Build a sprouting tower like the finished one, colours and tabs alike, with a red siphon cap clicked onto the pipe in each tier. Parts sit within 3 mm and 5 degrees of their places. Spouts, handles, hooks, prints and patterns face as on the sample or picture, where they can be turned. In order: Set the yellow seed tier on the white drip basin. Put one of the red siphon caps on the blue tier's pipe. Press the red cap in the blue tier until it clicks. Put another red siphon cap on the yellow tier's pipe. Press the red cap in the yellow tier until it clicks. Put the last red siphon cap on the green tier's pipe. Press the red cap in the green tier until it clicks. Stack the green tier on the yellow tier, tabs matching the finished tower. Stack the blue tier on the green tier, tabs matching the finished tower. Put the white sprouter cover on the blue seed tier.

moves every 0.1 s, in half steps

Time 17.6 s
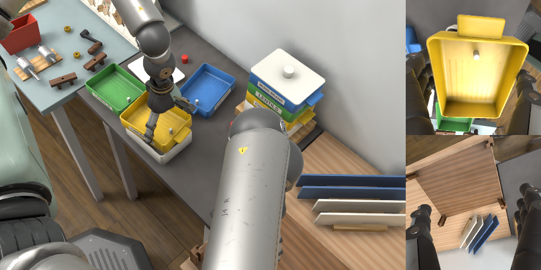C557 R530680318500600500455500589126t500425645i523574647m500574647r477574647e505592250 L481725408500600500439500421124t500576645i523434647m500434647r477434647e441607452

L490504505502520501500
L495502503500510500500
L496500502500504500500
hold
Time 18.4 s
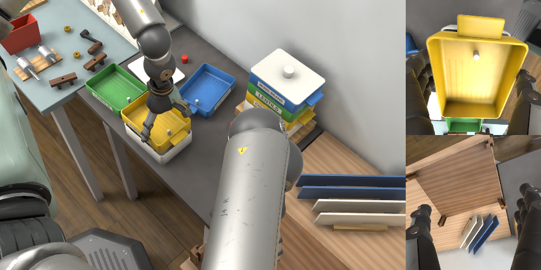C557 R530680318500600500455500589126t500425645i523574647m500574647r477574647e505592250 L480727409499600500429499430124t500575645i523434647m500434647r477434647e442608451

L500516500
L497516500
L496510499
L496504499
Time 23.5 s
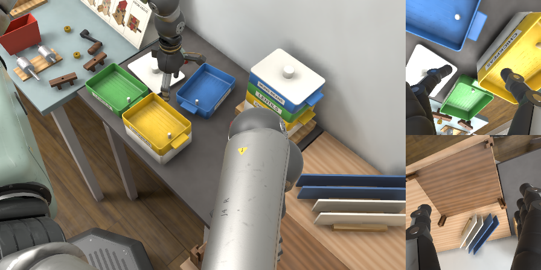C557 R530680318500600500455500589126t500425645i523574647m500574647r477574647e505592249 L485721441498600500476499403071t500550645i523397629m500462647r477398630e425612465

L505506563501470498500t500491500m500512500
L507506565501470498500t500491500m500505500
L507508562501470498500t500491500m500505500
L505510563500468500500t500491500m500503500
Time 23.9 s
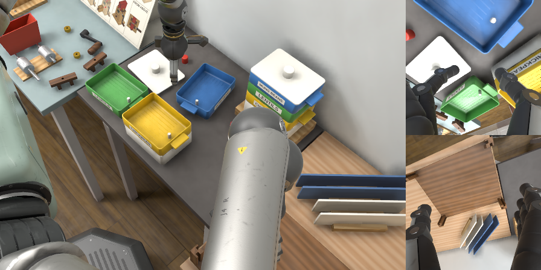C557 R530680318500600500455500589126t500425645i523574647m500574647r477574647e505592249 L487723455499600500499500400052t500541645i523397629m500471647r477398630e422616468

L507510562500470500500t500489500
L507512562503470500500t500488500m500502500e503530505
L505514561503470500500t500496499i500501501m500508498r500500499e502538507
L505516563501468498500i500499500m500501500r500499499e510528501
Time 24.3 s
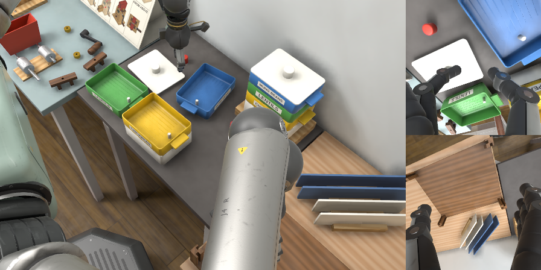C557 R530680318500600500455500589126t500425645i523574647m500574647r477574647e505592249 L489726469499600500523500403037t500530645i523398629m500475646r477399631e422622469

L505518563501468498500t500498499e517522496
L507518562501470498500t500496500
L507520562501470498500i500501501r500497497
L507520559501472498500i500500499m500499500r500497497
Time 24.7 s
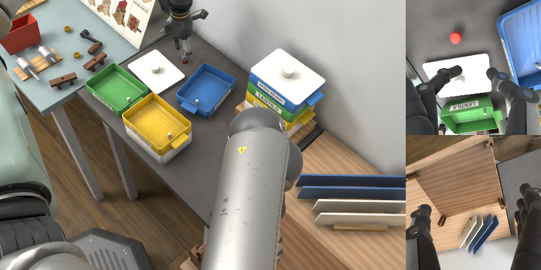C557 R530680318500600500455500589126t500425645i523574647m500574647r477574647e505592249 L491730481499600500543500410036t500529645i523398630m500475647r477400631e425627469

L503520554501474498500
L503514542500480500500
L502508528500486500500i500496497
L499504513503492500500i500496496
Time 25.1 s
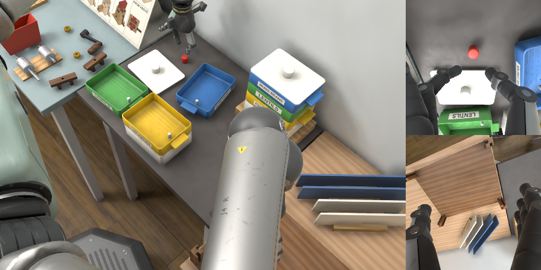C557 R530680318500600500455500589126t500425645i523574647m500574647r477574647e505592249 L492735493499600499559500419034t500527645i523401632m500475647r477400631e429631467

hold
Li500499499
L498498499
hold
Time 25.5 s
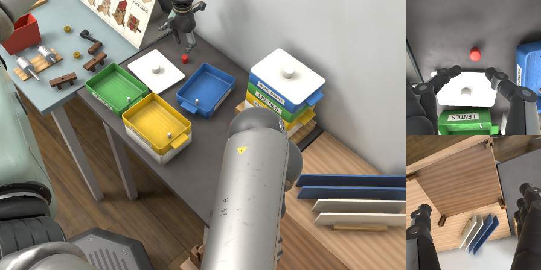C557 R530680318500600500455500589126t500425645i523574647m500574647r477574647e505592249 L492735493500600500560501420034t500527645i523397629m500475647r477400631e429632467

L500506500
L503518500498500499500
L504534498
L504548498
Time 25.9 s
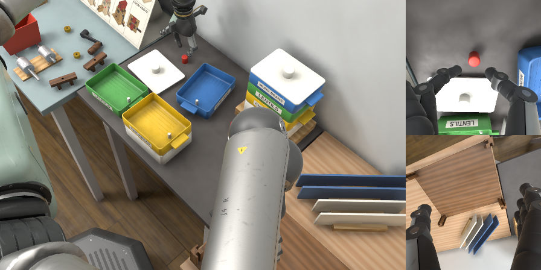C557 R530680318500600500455500589126t500425645i523574647m500574647r477574647e505592249 L493739494500600500560500420034t500527645i523397629m500475647r477400631e431635466

L500548497t500497500m500504500r500498498
L498536499t500495500m500505500
L497520500m500505500
L497508497t500495500m500505500
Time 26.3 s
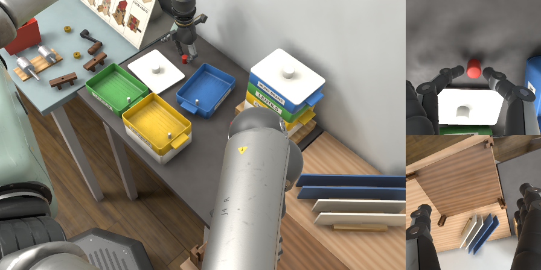C557 R530680318500600500455500589126t500425645i523574647m500574647r477574647e505592249 L494748494500600500560500420026t500523645i523397629m500479647r477401632e433640465

Lt500495500m500505500r500497497
Lt500495500m500505500
Lt500497500m500504499
Lt500493497i500504504m500512495r500499499
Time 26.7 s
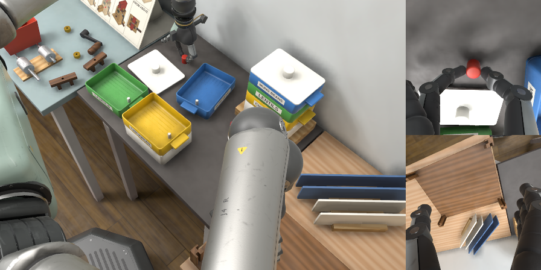C557 R530680318500600500455500589126t500425645i523574647m500574647r477574647e505592249 L494748494500600500560500420020t500520645i523397629m500482647r477401632e433640464

Lt500488495i500506505m500519491r500502502
Lt500487494i500506505m500520491r500505504
Lt500487495i500506505m500520492r500506505
L497496497i500506505r500506504
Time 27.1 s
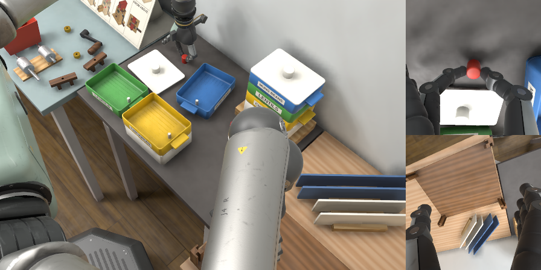C557 R530680318500600500455500589126t500425645i523574647m500574647r477574647e505592249 L494748494500600500560500420017t500519644i523404635m500484646r477406637e433640465

L498496496i500506505r500505503
Li500506504r500503502
hold
hold
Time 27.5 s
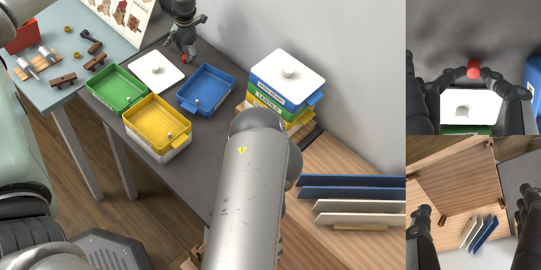C557 R530680318500600500455500589126t500425645i523574647m500574647r477574647e505592249 L494748493500600500560500420017t500519644i523410639m500484646r477414642e433640465

L497486497i500504503r500497498
L498470493498498499500i500505503
L504450474498492499500
L505438451500484500500i500501500
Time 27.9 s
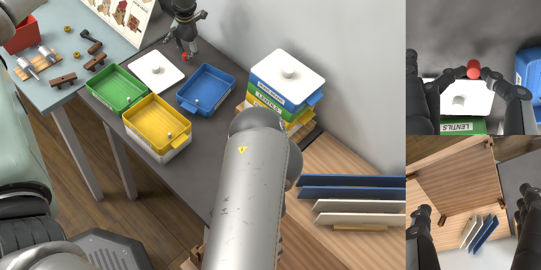C557 R530680318500600500455500589126t500425645i523574647m500574647r477574647e505592249 L495740490501600499563499423017t500519644i523416643m500484646r477413641e431636466

L511438430500474500500i500501500r500498499
L514450414500468500500i500502501
L517462405500468500500i500504502
L518472401499466502500
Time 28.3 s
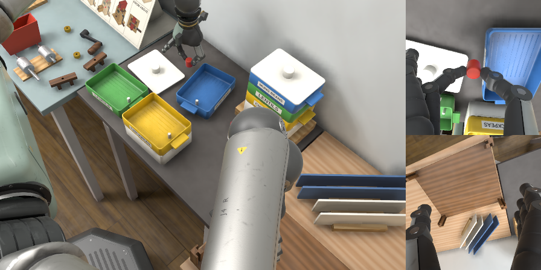C557 R530680318500600500455500589126t500425645i523574647m500574647r477574647e505592249 L497731474501600500577499437017t500519644i523417643m500484646r477412641e428630467

L518482401499464502500
L516494403499466502500i500502501
L515506407500468500500
L515514417500470500500
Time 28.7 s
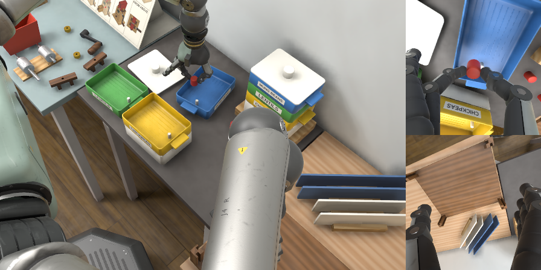C557 R530680318500600500455500589126t500425645i523574647m500574647r477574647e505592249 L502730450500600500592500461017t500519644i523420644m500484646r477411640e433632464

L510516440498478499500
L505514464497486500500e519508487
L500506484
L498500496
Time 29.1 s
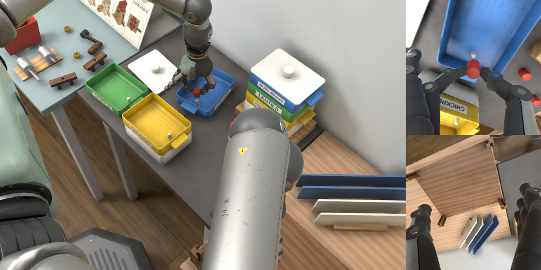C557 R530680318500600500455500589126t500425645i523574647m500574647r477574647e505592249 L503733443500600499595500470017t500519644i523420644m500484646r477411640e437633462

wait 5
L497500503
hold
L497498500
hold
L497500500
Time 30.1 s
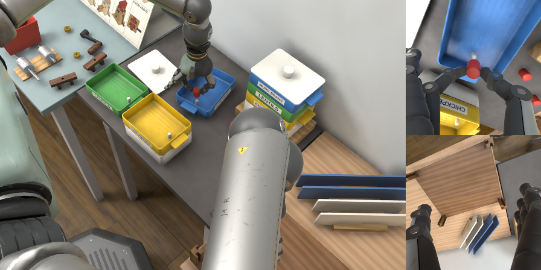C557 R530680318500600500455500589126t500425645i523574647m500574647r477574647e505592249 L503733444500600499595500470017t500519644i523420644m500484646r477411640e437633462

L497510500
L499524502
L499530502
L498532499
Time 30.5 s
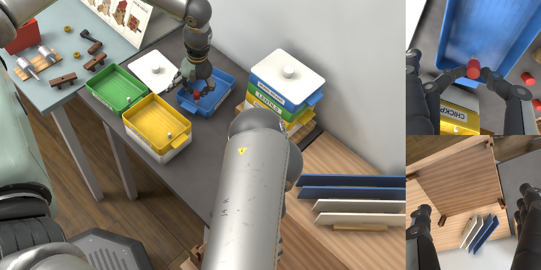C557 R530680318500600500455500589126t500425645i523574647m500574647r477574647e505592249 L503736444500600499595500470017t500519644i523420644m500484646r477411640e437636461

L498524499
L497516500
hold
L498500499
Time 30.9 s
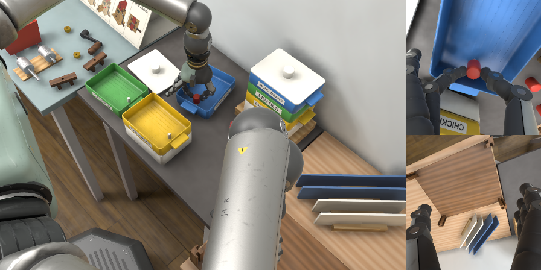C557 R530680318500600500455500589126t500425645i523574647m500574647r477574647e505592249 L503742444500600499595500470017t500519644i523420644m500484646r477411640e438638461

L498498499
hold
L497500500
L497506500
L497512500t500490497i500501500m500515495
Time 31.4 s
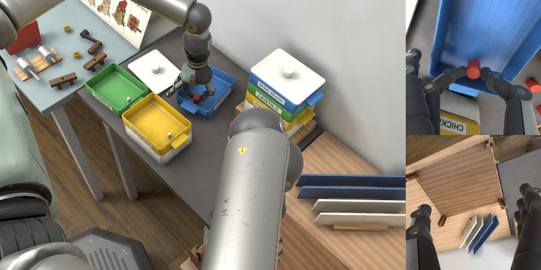C557 R530680318500600500455500589126t500425645i523574647m500574647r477574647e505592249 L503742444500600499595500470017t500519644i523420644m500484646r477411640e438639461

L498512499t500497499m500505498
L497508500t500501500i500499500m500500499
Li500499500m500499500
L497500500t500501500
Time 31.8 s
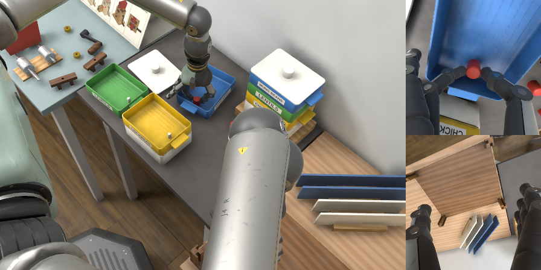C557 R530680318500600500455500589126t500425645i523574647m500574647r477574647e505592249 L503744444500600499595500470020t500520644i523419644m500482646r477411640e438640461

Lt500501500m500499500
Lt500503500m500498500
Lt500504500m500497500
Lt500503500m500498500
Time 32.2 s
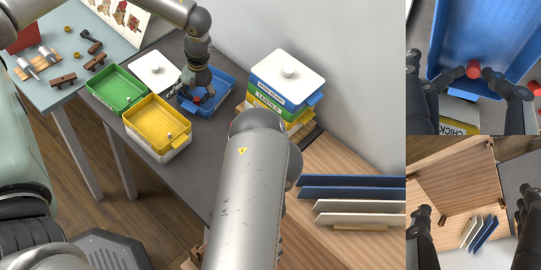C557 R530680318500600500455500589126t500425645i523574647m500574647r477574647e505592249 L503744444500600499595500470025t500522645i523420644m500480646r477411640e438640461

Li500489494m500498500r500493495
L497496500i500484490m500498500
L497488500t500501500i500485490
L498478499t500499500i500486489m500501500r500490492
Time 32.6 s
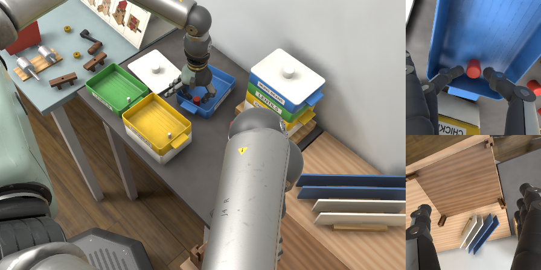C557 R530680318500600500455500589126t500425645i523574647m500574647r477574647e505592249 L503743444500600499595500470029t500524645i523407637m500478646r477406636e438640461

L498476499t500496500m500505500
L497480500
L498488499t500496500m500505500
Lt500496500i500499499m500505500
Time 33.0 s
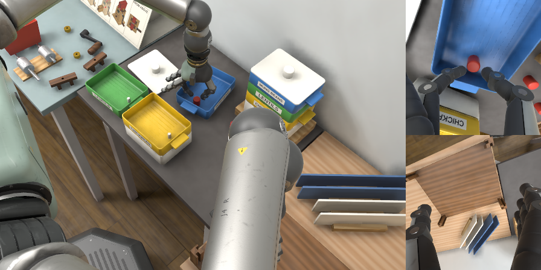C557 R530680318500600500455500589126t500425645i523574647m500574647r477574647e505592249 L503740444500600499595500470021t500521645i523398629m500482646r477399631e438638461

Lt500496500
Lt500496500m500504500
Lt500496500m500505500
Lt500496500
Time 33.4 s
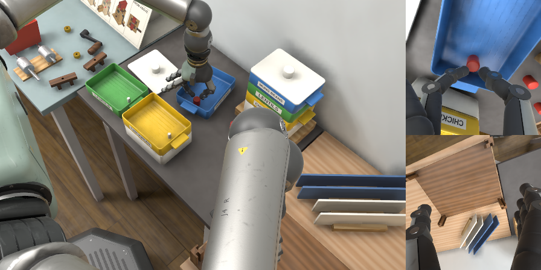C557 R530680318500600500455500589126t500425645i523574647m500574647r477574647e505592249 L504740444500600499595500470012t500517645i523398629m500487646r477399631e438638461

Lt500496500m500505500
Lt500496500m500505500
Lt500496500m500505500
Lt500496500m500505500
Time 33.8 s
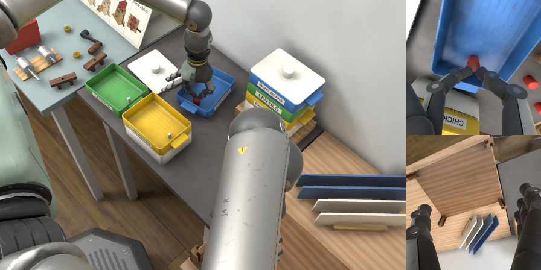C557 R530680318500600500455500589126t500425645i523574647m500574647r477574647e505592249 L503740444500600499595500470002t500512645i523398629m500492647r477399631e438638461

Lt500496500m500504500
Lt500496500
Lt500496501
Lt500499500m500503499
Lt500497498i500502502m500507497r500501500
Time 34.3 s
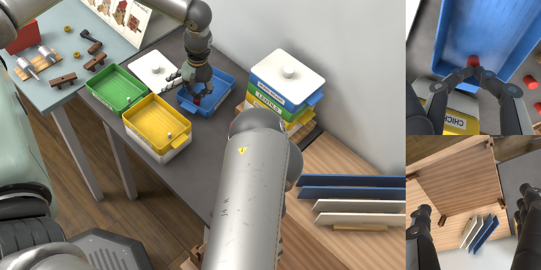C557 R530680318500600500455500589126t500425645i523574647m500574647r477574647e505592249 L503740444500600499595500470000t500509646i523398629m500494647r477399631e438638461

Lt500497498i500504504r500502502
L497500500i500505504r500503503
L494504500r500502501
L494510500i500503503r500502501
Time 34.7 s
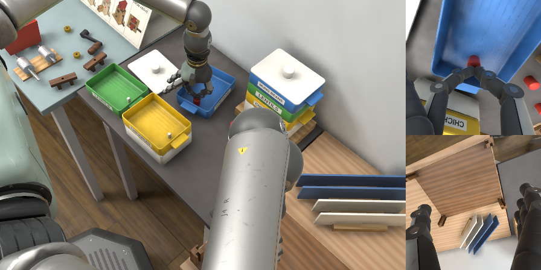C557 R530680318500600500455500589126t500425645i523574647m500574647r477574647e505592249 L503740444500600499595500470000t500509645i523402633m500495647r477403634e438638461

L497516500i500505504r500502501
L497518500r500505503
L497526500t500486493i500502502m500522488r500504503
L497532500502500501500t500474485i500501501m500536475r500505504
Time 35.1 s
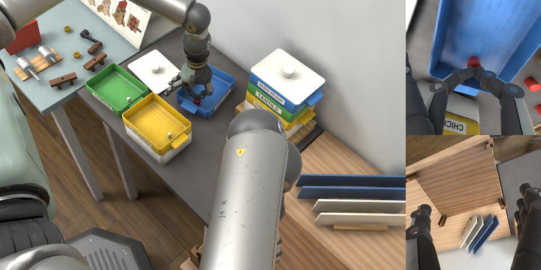C557 R529680318500600501455500589126t500425645i523574647m500574647r477574647e505592250 L503742444501600499595499470000t500509644i523406637m500496646r477407636e438639461

L494532500t500469480i500503502m500542465r500506504
Lt500471481i500503502m500542466r500507504
Li500503502r500507504
Li500504503r500507504
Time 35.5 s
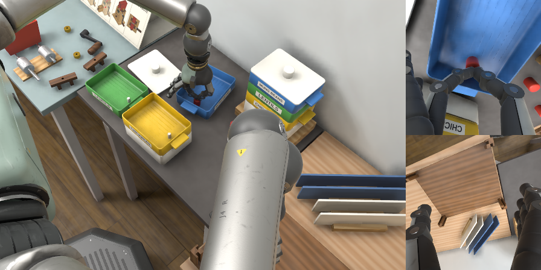C557 R530680318500600501455500589126t500425645i523574647m500574647r477574647e505592250 L504742444501600500595499470000t500507643i523409639m500497645r477414641e438639461

L490528502i500505503r500507504
L490514502i500504502r500506503
L490500502t500472483i500501500m500541468
L493494502t500481489i500495497m500530479r500496498
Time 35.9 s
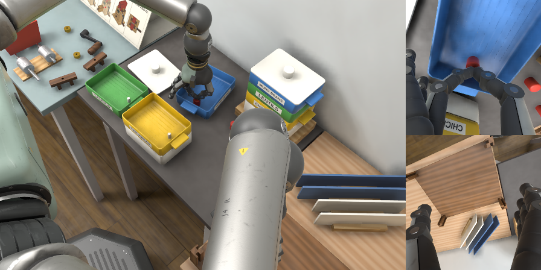C557 R530680318500600500455500589126t500425645i523574647m500574647r477574647e505593250 L504742444500600500595500470000t500507643i523413641m500497645r477421645e438639461

L494492500t500493497i500488492m500512494r500486492
Lt500506502i500486489m500492501
L497494497t500511502i500489491m500487501r500487491
L498496499t500513501m500485501r500487490
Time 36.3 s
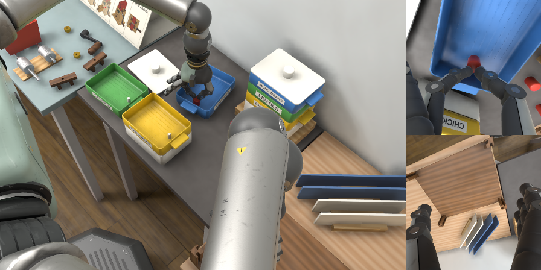C557 R530680318500600500455500589126t500425645i523574647m500574647r477574647e505592249 L503741444500600500595500470006t500513645i523401632m500489646r477406636e438638461

Lt500514501i500496496m500485501
Li500498498
Li500498498
Li500497498m500498500
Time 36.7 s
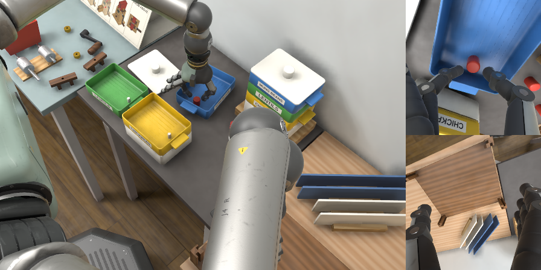C557 R530680318500600500455500589126t500425645i523574647m500574647r477574647e505592249 L503741444500600500595500470029t500524645i523400632m500477647r477398630e438638461

L497500500i500496496
L497510500i500498498
L497518500
L498518499
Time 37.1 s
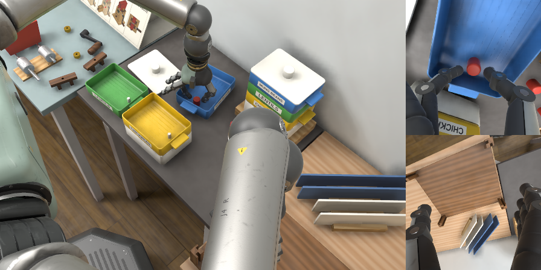C557 R530680318500600500455500589126t500425645i523574647m500574647r477574647e505592249 L503743444500600500595500470030t500525645i523397629m500477647r477398629e438639461

L498514499t500497500m500502500
L497508500t500494500m500505500
L497502500m500505500
Lt500495500m500505500
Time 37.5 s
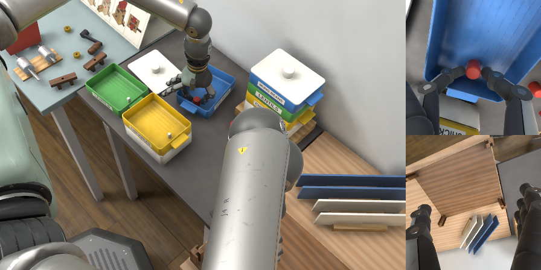C557 R530680318500600500455500589126t500425645i523574647m500574647r477574647e505592249 L503745444500600500595500470022t500521645i523397629m500480647r477398629e439641460

Lt500492497i500502502m500512496r500501501
Lt500486494i500506505m500521491r500506505
Lt500483493m500524489
L497494500t500486494i500506505m500521491r500506505
L497490500i500506505r500506505
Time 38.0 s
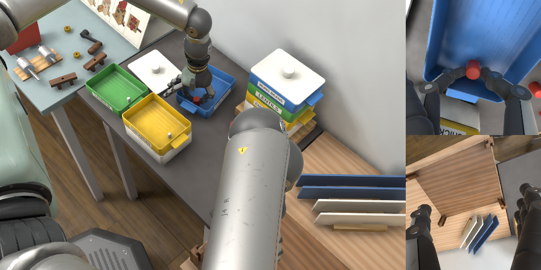C557 R530680318500600500455500589126t500425645i523574647m500574647r477574647e505592249 L503745444500600500595500470017t500518644i523403634m500483646r477403634e439641460

Li500506505r500507505
Lt500487495i500507505r500507505
Lr500507504
Lr500507504
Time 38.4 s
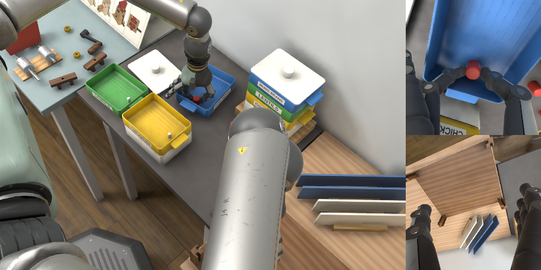C557 R530680318500600500455500589126t500425645i523574647m500574647r477574647e505592249 L503744444500600500595500470017t500518644i523410639m500483646r477411639e439640461

Lt500490496m500516494r500504502
L498500499t500497499i500499500m500505498r500498499
L498504499t500501500i500498499m500499500r500495498
hold
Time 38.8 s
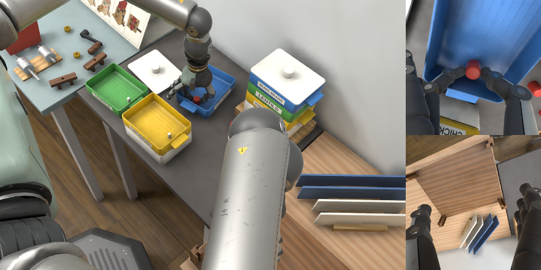C557 R530680318500600500455500589126t500425645i523574647m500574647r477574647e505592249 L503745444500600500595500470019t500519645i523410639m500482646r477413641e439641460

L497500500t500501500
Lt500501500m500499500
Lt500503500m500498500
hold
Lr500500499
Li500495496r500494496
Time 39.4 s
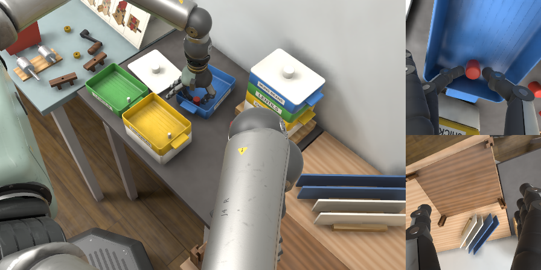C557 R530680318500600500455500589126t500425645i523574647m500574647r477574647e505592249 L503745444500600500595500470025t500522645i523409639m500479647r477410639e439641460

L497496500t500501500i500492494m500499500r500492494
L496482499r500490492
L497464497r500493494
L502442494500498500500i500496496r500495495
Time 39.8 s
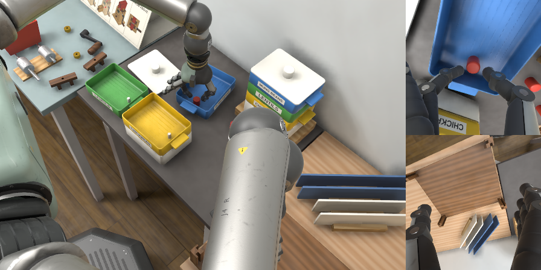C557 R530680318500600500455500589126t500425645i523574647m500574647r477574647e505592249 L503740444500600500595500470027t500523645i523402634m500478647r477400631e438639461

L509428484500494500500t500502500i500496496m500498500e508458494
L526430464500484500500t500504500m500496500e525446477
L542440443500476500500i500493494e545446457
L552454431500470500500r500499500e557462444
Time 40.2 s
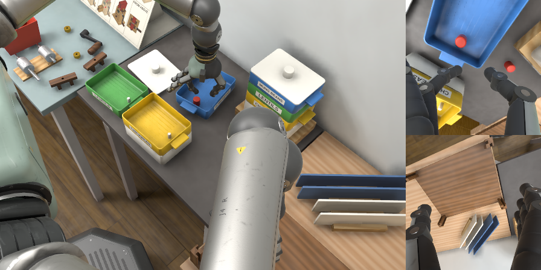C557 R530680318500600500455500589126t500425645i523574647m500574647r477574647e505593249 L510726435500600500599500484033t500526645i523401632m500475647r477398629e443628457

L556466427500466500500m500499500
L556482427499466502500i500498498
L558490425499466502500e562500424
L555502426500466500500e559502418
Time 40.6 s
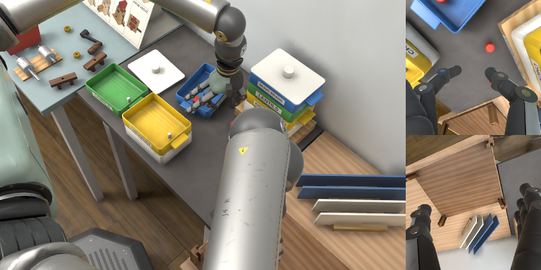C557 R530680318500600500455500589126t500425645i523574647m500574647r477574647e505592249 L522722420499600499600501507034t500527645i523397629m500474647r477397629e456626442

L555508426501466498500
L555520426498468499500
L554530430498468499500
L546540439501472498500
